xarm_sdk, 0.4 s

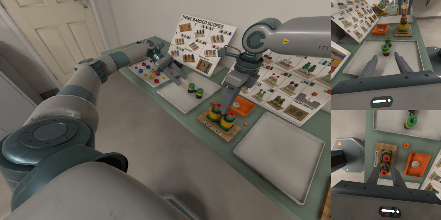R 554 79 117, 0 0 -100, 98 -19 0, 38. L 667 360 58, 7 -86 -50, -100 -9 0, 64. Base. Camera 118 51 495, 53 41 -74, 61 -79 0
right.set_servo_cartesian([554.4, 78.5, 116.7, 179.9, 0.0, 79.0])
right.set_gripper_position(251)
left.set_servo_cartesian([666.9, 359.6, 58.0, -180.0, -60.1, -85.1])
left.set_gripper_position(426)
base.move(0.0, 0.0, 0.0)

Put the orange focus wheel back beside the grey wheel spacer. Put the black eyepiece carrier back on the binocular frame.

right.set_servo_cartesian([618.4, 121.8, 122.0, 180.0, 0.0, 79.0])
left.set_servo_cartesian([666.9, 359.9, 57.9, -180.0, -60.1, -85.1])
base.move(-0.1, 0.1, 0.0)
